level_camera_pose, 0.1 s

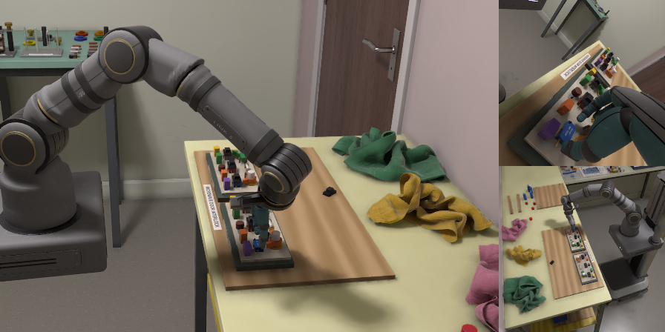R 45 622 1023, 0 100 0, -17 0 98, 20, tips 13 17 104, 13 62 105, 6 38 53. Base. Camera 676, 2 43 90, 100 -4 0
R511655506500600500483500598020t500500500i500500500m500500500 B500500500

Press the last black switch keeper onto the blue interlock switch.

R516648512500600500492500600019t500499500m500499506
